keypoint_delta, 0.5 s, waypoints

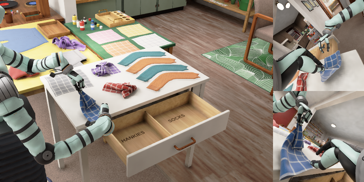R -164 950 1244, -22 71 67, 18 -64 74, 12, tips 13 22 104, 13 56 105, 5 36 62. L -285 877 1326, 16 99 -7, -91 17 37, 0, tips 12 -32 106, 14 -44 106, 6 -38 53. Base. Camera 1853, 1 55 84, 100 -2 0

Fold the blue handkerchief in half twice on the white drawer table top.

R471501494508494511528491512t500500500i500501499m500500500 L510498490t502480492i503519492m500500500 B500500500
